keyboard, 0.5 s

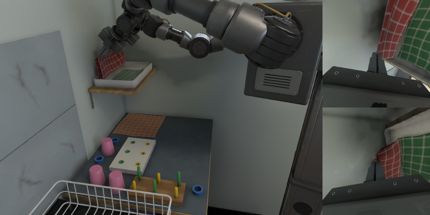R -236 234 1233, -67 68 30, 67 73 -16, 2. L -280 235 1056, -67 68 30, 67 73 -16, 2. Base. Camera 1531, -1 44 90, 100 3 0

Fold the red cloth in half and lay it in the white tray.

R> d21 f24 s6 l2 x2 L> d21 f24 s6 l2 x1
